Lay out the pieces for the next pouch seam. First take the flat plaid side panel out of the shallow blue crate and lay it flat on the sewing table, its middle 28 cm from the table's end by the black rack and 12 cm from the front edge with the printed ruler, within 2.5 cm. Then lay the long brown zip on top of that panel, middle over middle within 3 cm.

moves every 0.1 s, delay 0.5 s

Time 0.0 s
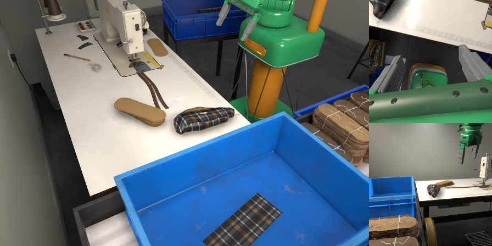C541 R540603484462592492426475563094e578489530

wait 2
Re491501504
Re486502506
Re486503506
Re486503506
Re486504506
Re485505506
Re484505507
Re484506507
Re484507507
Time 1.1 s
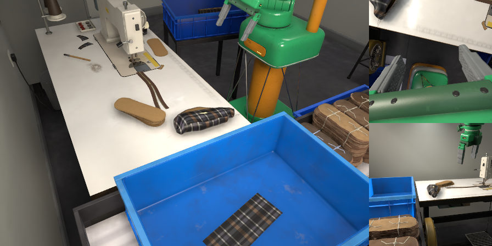C541 R540604483462592492426475563094e574490532

R501500498499500500460e485507506
R501501493497498499460
R502503485493495499460
R503504476489492499466
R504505470487490498500
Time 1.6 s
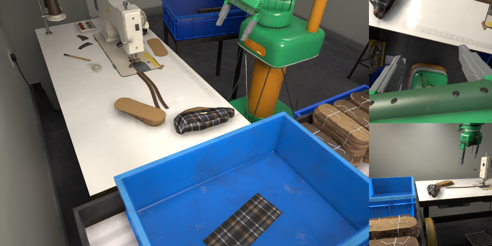C541 R539603484462592492426475563094e566493536

R505506466486489497500
R506507462485488496500
R507508459486487495500
R508509456487486494500
R509509454488486493500
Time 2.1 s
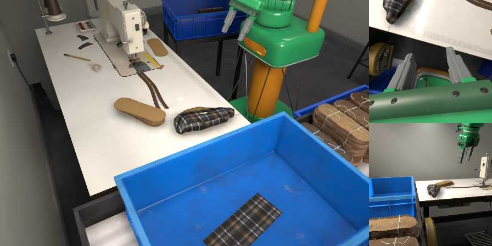C541 R540605477463591481422481560046e563495537

R510510454489485493500
R509507454490485493500e480517474
R508507456491485493500
R507506457493484494500
R506507456494483495500
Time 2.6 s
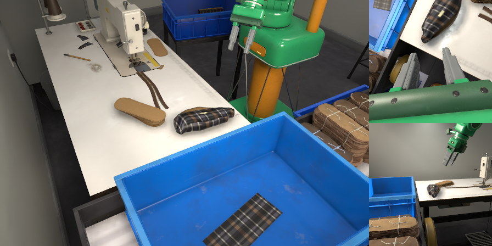C541 R543609456476585453410499544041e566497526

R508508454494483494500
R508508455494483495500
R507508456495482497500
R507509456496481498500
R508511458498481499500
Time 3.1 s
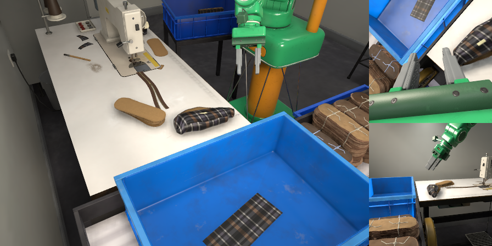C541 R547615431501579438403514517041e561506508

R507512460499482501500
R506513461499483503500
R506516463500483505500e485530470
R507517465501484506500e485529471
R506520466501485507500e488531470
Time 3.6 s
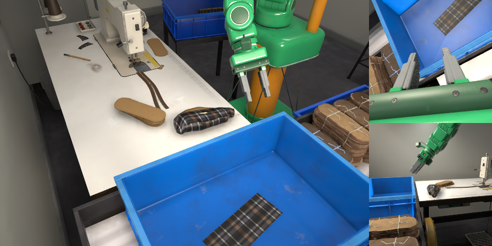C541 R551620407526575439404521484041e556519486

R504524467502487508500e492533469
R504525468503487510500e499533468
R503528470504489511500e505535468
R501530472504491512500e509538470
R501527477503493511500
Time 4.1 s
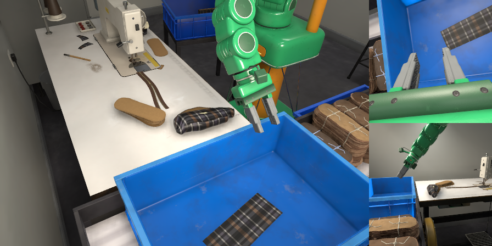C541 R554628386539579453413515454041e550535468

R502520483502495509500
R502512491501497505500
R501503495
hold
hold
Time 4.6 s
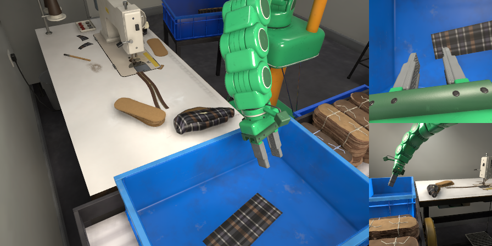C541 R554642370532590469423505436041e549555450

hold
hold
R502510499
R503521496
R505533494
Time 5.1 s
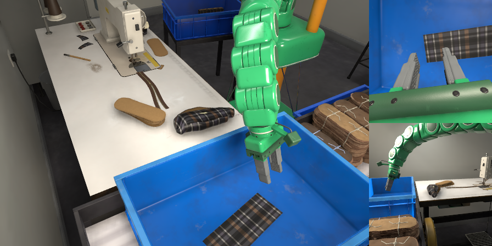C541 R554648365526593473426500432041e551564445

R506540493
R506542492499499500500
R505543493
R505539496
R503530497
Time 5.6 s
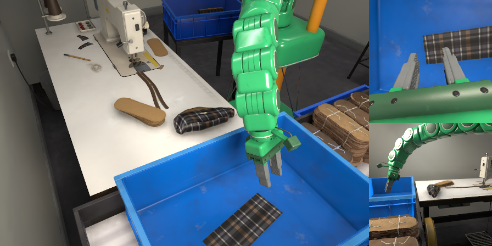C541 R555652364526593473426500433041e551567445

R501520498
R500512499
R500509501
R500508501
R500506501
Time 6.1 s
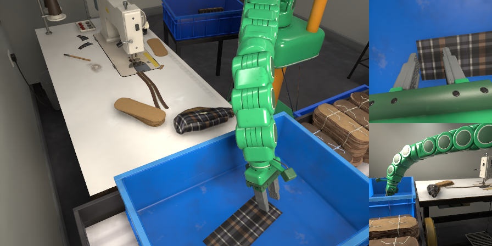C541 R557675360526593473427501432041e551588441

hold
hold
R500506501501500500490
R500505501501500500490
R501504500501500500490
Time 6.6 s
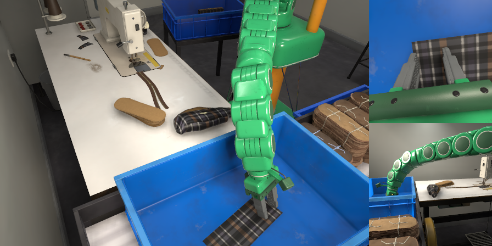C541 R558681360526592472427500432041e551594440

R501504500500500499490
R501503500500500499490
R501503501501500500490
R501503500501500500490
R501500500500500500493
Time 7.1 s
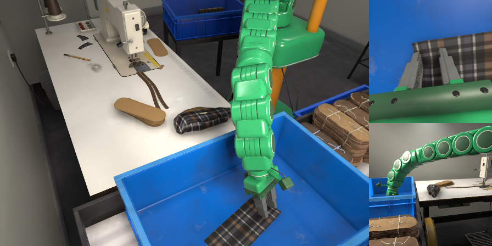C541 R557681360525593472427499432032e551594441

R501492501500500500494
R500480501
R499466501
R498459503
R499458505
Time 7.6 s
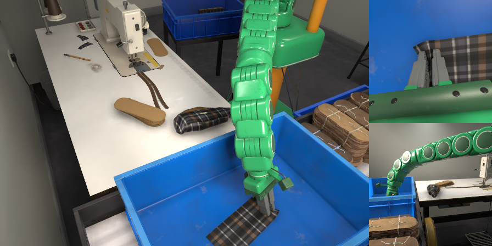C541 R558681360526593472427500432006e551594440

R499459505
R499468503
R499478502
R499488501
hold
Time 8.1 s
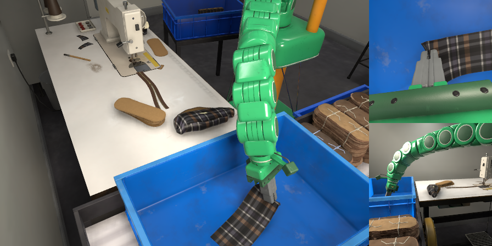C541 R557667361525593472427499432003e551582442

hold
hold
R498488503500502500500
R495475507500504500500
R492462511500506500500
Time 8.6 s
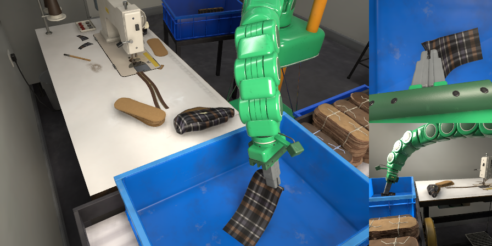C541 R557654362526593472427500432003e552570444

R491456514501507500500
R490448513501508500500
R489448514501509500500
R490448515501509500500
R490448515501508500500
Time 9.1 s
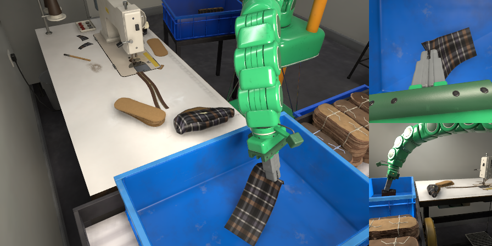C541 R555647364525592471424500435003e552564446

R488450517502508500500
R486453521502509500500e499466524
R483456527501510500500
R481462531501511500500
R481468531501513500500
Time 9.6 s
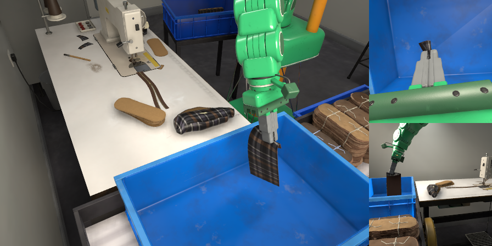C541 R550619372519592467415499448003e554539455

R482478532502516500500e509477527
R482485533502518500500e513482526
R479491536502519500500
R479494538501519500500
R479497538501519500500
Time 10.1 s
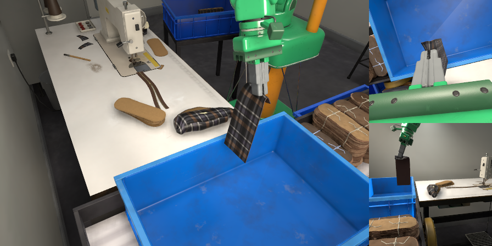C541 R541596386513592464406500465003e556518469

R478501541502519500500
R477503542502519500500
R477504543502519501500
R477506544502519501500e507492518
R477505543501518501500
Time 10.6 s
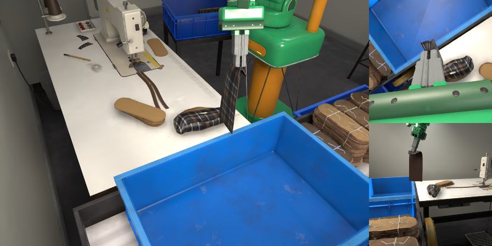C541 R531589405501593462400500498003e563506483

R477507543502518500500
R476507545502517500500
R475507547502515500500
R474507547502513500500e492496517
R473510548503512500500e487497517
